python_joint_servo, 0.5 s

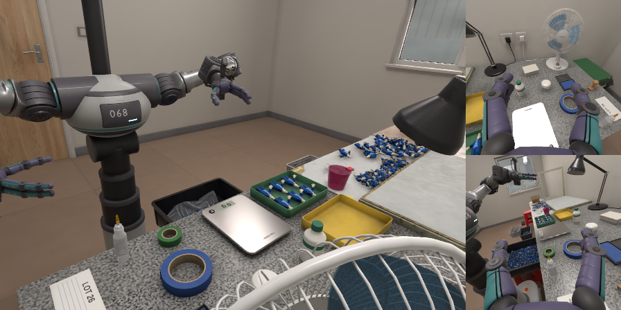R joints 133 61 15 88 30 -75 -25, 347 -225 1001, 16 98 -7, 97 -17 -14, 83, tips 0 -50 96, 8 49 97, -8 49 97. L joints 143 69 56 133 49 43 -23, 386 169 1098, 91 -31 -29, -35 -94 -7, 70, tips 0 40 99, 8 -41 99, -8 -41 99. Torso joints 278. Camera 879 -267 1244, -68 62 -40, 66 75 5
right.servo_j([2.322, 1.069, 0.259, 1.534, 0.516, -1.305, -0.428])
right.gripper.move(0.083)
right.move_thumb(0.000, -0.050, 0.096)
right.move_index(0.008, 0.049, 0.097)
right.move_middle(-0.008, 0.049, 0.097)
left.servo_j([2.494, 1.197, 0.977, 2.323, 0.852, 0.748, -0.408])
left.gripper.move(0.070)
left.move_thumb(0.000, 0.040, 0.099)
left.move_index(0.008, -0.041, 0.099)
left.move_middle(-0.008, -0.041, 0.099)
torso.move(0.278)

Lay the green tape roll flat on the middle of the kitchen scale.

left.servo_j([2.263, 0.877, 0.955, 2.339, 0.763, 0.847, -0.135])
left.gripper.move(0.081)
left.move_thumb(0.000, 0.047, 0.096)
left.move_index(0.008, -0.046, 0.097)
left.move_middle(-0.008, -0.046, 0.097)
